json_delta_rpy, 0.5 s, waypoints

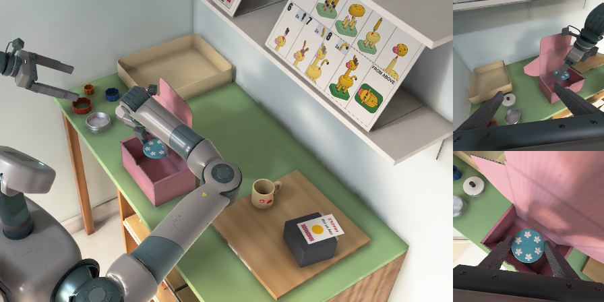R 612 148 139, 33 8 -94, 23 -97 0, 80. L 526 421 285, 72 -47 -51, -54 -84 1, 128. Base. Camera -326 -885 1497, 55 45 -70, 66 -75 4

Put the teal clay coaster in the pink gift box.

{"right": {"position": {"x": 1.0, "y": -0.3, "z": -76.6}, "grip": 0.58}, "left": {"position": {"x": -0.1, "y": 0.2, "z": -0.1}, "rotation": {"roll": 0.0, "pitch": -0.1, "yaw": 0.0}}}
